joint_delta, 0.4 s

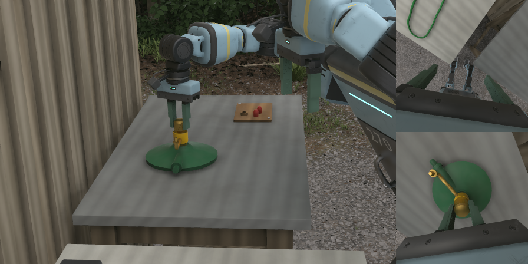R joints -44 102 78 100 94 -92 -21, 463 -488 102, 1 0 -100, 67 -74 0, 31. L joints 153 24 -80 107 126 -102 90, 360 65 323, 0 0 -100, 0 -100 0, 110. Torso joints 364. Base. Camera 854 1164 693, -24 -91 -34, -96 27 -4

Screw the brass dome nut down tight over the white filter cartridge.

R483501512499497498999469 L495500501503497500502500 T502 B500500500
